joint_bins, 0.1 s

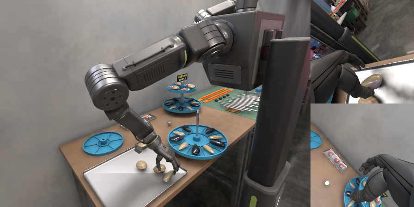R joints 142 47 -123 137 -99 62 -99, 413 -119 469, 0 0 -100, 98 17 0, 49, tips 13 9 104, 20 70 105, 5 70 105, -8 34 55, -18 33 50. L joints 52 68 -115 111 93 -50 -117, 173 278 54, 0 -1 -100, 86 52 0, 49, tips 13 -10 104, 20 -71 106, 6 -71 105, -8 -34 55, -18 -33 49. Torso joints 909. Base. Camera -238 675 566, 71 -61 -35, -66 -75 -5

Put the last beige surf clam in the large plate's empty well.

128 128 128 128 128 128 128 156 128 128 128 128 128 128 128 128 128 128 128 128 128 128 128 126 123 128 122 127 128 124 132 128 127 128 128 128 128 128 128 128 128 128 128 128 128 128 128 128 128 128
